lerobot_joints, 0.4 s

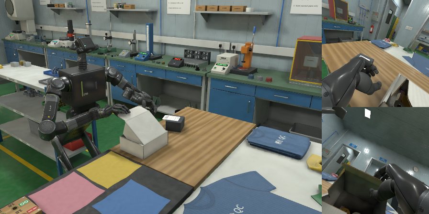R joints 50 39 -75 127 -46 -62 94, 493 -33 1014, 85 35 -40, 41 3 91, 35, tips 15 27 124, 21 72 126, 4 82 125, -13 82 122, -27 88 110. L joints 42 36 -49 131 -6 -101 128, 508 175 972, 74 -33 -59, -45 -89 -7, 24, tips 15 -27 124, 21 -67 125, 4 -66 125, -12 -67 122, -28 -69 109. Torso joints 267. Base. Camera 1637 -1045 1659, -61 71 -36, 76 65 1
{"right_j1.pos": 49.7, "right_j2.pos": 38.6, "right_j3.pos": -74.6, "right_j4.pos": 126.9, "right_j5.pos": -45.8, "right_j6.pos": -62.1, "right_j7.pos": 94.5, "right_grip.pos": 36, "right_thumb_x.pos": 15.0, "right_thumb_y.pos": 27.4, "right_thumb_z.pos": 124.1, "right_index_x.pos": 21.3, "right_index_y.pos": 72.1, "right_index_z.pos": 125.8, "right_middle_x.pos": 3.9, "right_middle_y.pos": 82.5, "right_middle_z.pos": 125.3, "right_ring_x.pos": -12.7, "right_ring_y.pos": 82.4, "right_ring_z.pos": 122.0, "right_little_x.pos": -26.8, "right_little_y.pos": 87.6, "right_little_z.pos": 109.7, "left_j1.pos": 42.0, "left_j2.pos": 36.3, "left_j3.pos": -48.7, "left_j4.pos": 130.7, "left_j5.pos": -6.3, "left_j6.pos": -101.1, "left_j7.pos": 127.7, "left_grip.pos": 25, "left_thumb_x.pos": 14.9, "left_thumb_y.pos": -27.4, "left_thumb_z.pos": 124.2, "left_index_x.pos": 20.8, "left_index_y.pos": -66.6, "left_index_z.pos": 125.5, "left_middle_x.pos": 4.3, "left_middle_y.pos": -66.4, "left_middle_z.pos": 124.8, "left_ring_x.pos": -12.4, "left_ring_y.pos": -66.7, "left_ring_z.pos": 121.6, "left_little_x.pos": -27.7, "left_little_y.pos": -68.9, "left_little_z.pos": 109.0, "t1.pos": 266.5, "forward.pos": 0.0, "left.pos": 0.0, "turn_left.pos": 0.0}

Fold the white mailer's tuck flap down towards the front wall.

{"right_j1.pos": 51.6, "right_j2.pos": 35.1, "right_j3.pos": -74.0, "right_j4.pos": 128.4, "right_j5.pos": -39.8, "right_j6.pos": -69.3, "right_j7.pos": 86.4, "right_grip.pos": 16, "right_thumb_x.pos": 15.9, "right_thumb_y.pos": 38.3, "right_thumb_z.pos": 120.9, "right_index_x.pos": 20.4, "right_index_y.pos": 60.4, "right_index_z.pos": 123.7, "right_middle_x.pos": 3.9, "right_middle_y.pos": 75.5, "right_middle_z.pos": 124.3, "right_ring_x.pos": -12.6, "right_ring_y.pos": 79.1, "right_ring_z.pos": 121.5, "right_little_x.pos": -27.4, "right_little_y.pos": 90.0, "right_little_z.pos": 108.8, "left_j1.pos": 42.0, "left_j2.pos": 36.3, "left_j3.pos": -48.7, "left_j4.pos": 130.7, "left_j5.pos": -6.3, "left_j6.pos": -101.1, "left_j7.pos": 127.7, "left_grip.pos": 25, "left_thumb_x.pos": 15.2, "left_thumb_y.pos": -27.0, "left_thumb_z.pos": 124.1, "left_index_x.pos": 21.0, "left_index_y.pos": -67.1, "left_index_z.pos": 125.3, "left_middle_x.pos": 4.4, "left_middle_y.pos": -66.4, "left_middle_z.pos": 124.8, "left_ring_x.pos": -12.4, "left_ring_y.pos": -65.9, "left_ring_z.pos": 121.7, "left_little_x.pos": -27.8, "left_little_y.pos": -69.0, "left_little_z.pos": 109.0, "t1.pos": 266.5, "forward.pos": 0.0, "left.pos": -0.1, "turn_left.pos": 0.0}
